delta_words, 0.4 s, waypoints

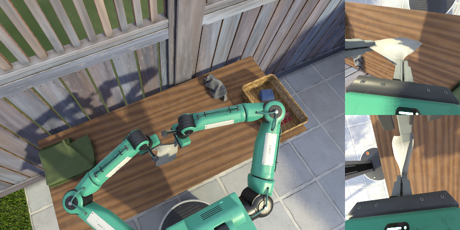R 27 1169 396, -21 97 -11, -43 1 90, 3. L -74 1168 374, 31 94 14, -85 34 -41, 2. Base. Camera 2326, 1 90 43, 100 -1 0

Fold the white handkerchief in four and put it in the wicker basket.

R right 1 tipaway 0 open 2 L left 1 tipaway 0 B499367500
